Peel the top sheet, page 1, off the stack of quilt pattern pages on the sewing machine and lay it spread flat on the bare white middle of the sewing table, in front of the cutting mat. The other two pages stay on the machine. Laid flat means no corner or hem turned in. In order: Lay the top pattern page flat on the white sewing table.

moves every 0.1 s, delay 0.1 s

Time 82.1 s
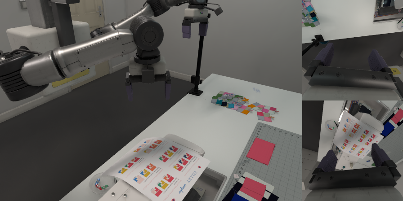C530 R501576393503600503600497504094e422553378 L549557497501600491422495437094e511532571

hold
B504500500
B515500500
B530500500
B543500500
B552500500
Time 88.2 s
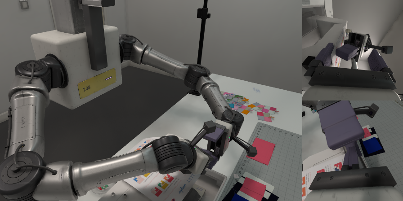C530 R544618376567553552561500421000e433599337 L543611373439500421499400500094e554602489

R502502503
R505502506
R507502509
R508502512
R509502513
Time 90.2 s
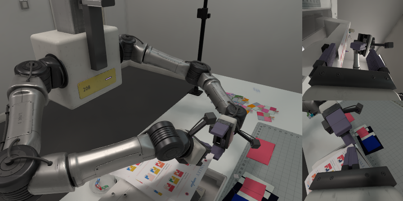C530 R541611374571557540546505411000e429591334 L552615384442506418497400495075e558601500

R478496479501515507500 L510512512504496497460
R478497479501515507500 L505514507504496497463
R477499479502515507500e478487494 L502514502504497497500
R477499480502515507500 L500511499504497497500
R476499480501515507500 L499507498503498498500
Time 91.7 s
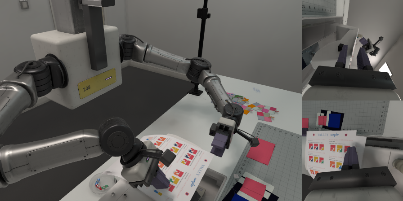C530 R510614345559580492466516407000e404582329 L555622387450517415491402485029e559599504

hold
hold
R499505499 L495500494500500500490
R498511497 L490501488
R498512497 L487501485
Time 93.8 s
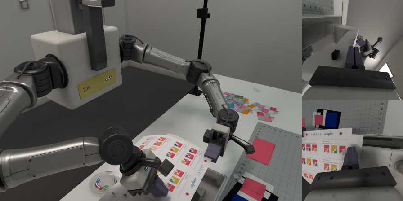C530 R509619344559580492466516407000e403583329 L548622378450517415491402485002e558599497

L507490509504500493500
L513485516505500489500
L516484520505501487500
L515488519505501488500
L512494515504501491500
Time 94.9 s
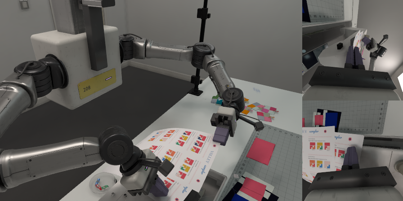C530 R510619344559580492466516407000e403583329 L556615388455538419468409475002e562581505

R500506502490501505500 L514498520502500496500
R500506502490501505500 L522498533503500494500
R500506502493500503500 L526500541504501493500
R500506502496500502500 L527502545504501493500
Re502502500 L526505545504500493500e500489533
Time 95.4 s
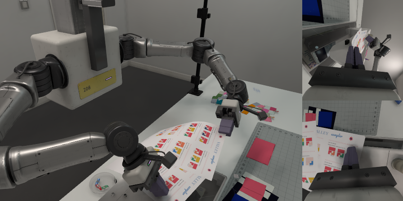C530 R510619345555581480465501406000e407582329 L566614404459546421459413471002e563576519

R499506501 L526509545505500493500
L526510545505501493500
L524514545504501493500
L523516545504500493500
L522519544504500493500
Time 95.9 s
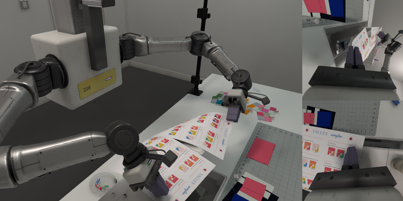C530 R510619345554581479465500406000e407582329 L580620429466557425448422465002e562574537

L522521543504500494500
R499502501 L521523543503500495500
R499498501500500501540 L519525542502500497500e494508521
R499489501500500501540 L518527541e494509518
R499479501500500501540 L518529539
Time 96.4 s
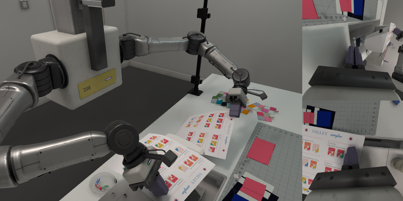C530 R509618345553582479464500407000e407581329 L592633452471563428441429461002e559579549

R495469501501500501540 L517530537
R490461502501500501540e493481499 L515532536
R484460503500500501540e488480499 L514535535
R481462504500500501540 L513536533
R481469504501500501540 L510535529
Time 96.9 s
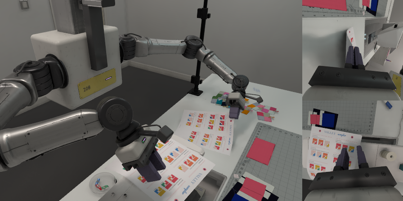C530 R504599346552583480464500407033e403572329 L600650473471563428441429461002e556588553

R483476504501500501540 L508531524
R487482503500500501540 L506526518
R491487503500500501538 L505523515
R495494501 L504517511
L502512507500500499512
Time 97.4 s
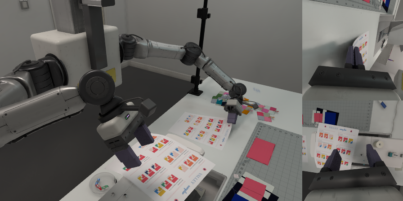C530 R496588348551584481465500407078e398569329 L604665484471563428441429461002e555596551

L501507503
hold
hold
hold
hold
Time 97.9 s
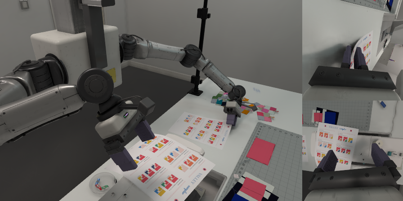C530 R496588348551584481464500407094e398569329 L604668485471563428441429461014e555597551

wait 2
L502499506500500500515
L505497512
L507493517
L507487519
L504476515
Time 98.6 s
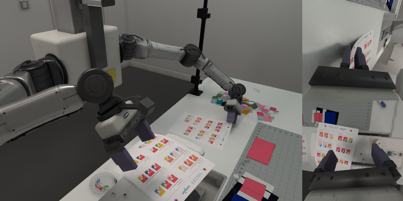C530 R496588348551584481464500407094e398569329 L607665491471563428441429461023e555595553

L499465508
L494460499
L491461493
L489462489e495478515
L488463488
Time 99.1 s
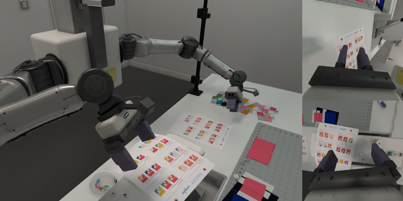C530 R496588348551584481464500407094e398569329 L604646492472564428441430461029e552584564

L489468489
L491474490
L493480492
L495486494
L497493497
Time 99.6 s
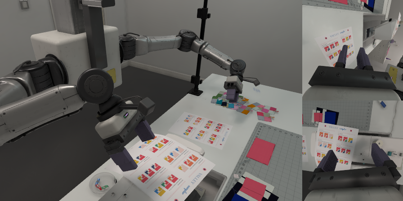C530 R496588348551584481464500407094e399569329 L599631487472564428441430461029e550578568

hold
hold
hold
hold
hold
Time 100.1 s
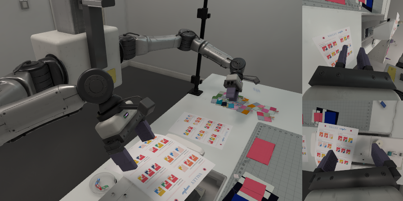C530 R496588348551584481464500407094e399569329 L599630486472564428441430461029e550578568

hold
hold
hold
hold
hold
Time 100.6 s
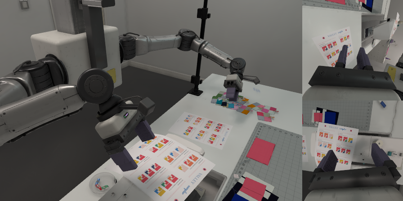C530 R496588348551584481464500407094e399569329 L599630486471563428441429461029e550578568

done
